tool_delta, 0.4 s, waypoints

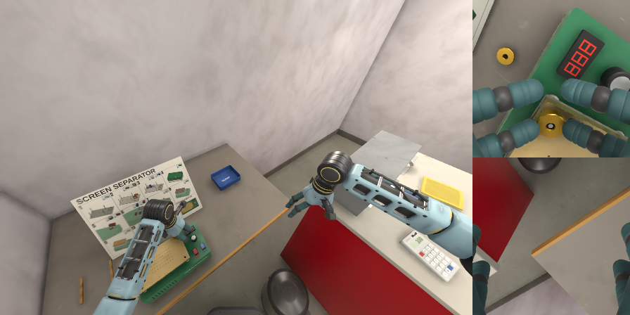R 257 521 283, 0 100 0, -100 0 0, 112, tips 19 -66 131, 19 66 131, -19 66 131, -19 -66 131. L -236 679 266, 3 100 9, 92 1 -39, 11, tips 18 14 107, 19 -13 107, -19 -17 108, -19 17 108. Base. Head 0 43. Camera 776, 0 68 73, 100 0 0

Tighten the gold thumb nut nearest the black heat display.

R500500500500500500500t500500500i500500500m500500500r500500500 L490517500490501608500t500500500i500500500m500503499r500497498 B500500500
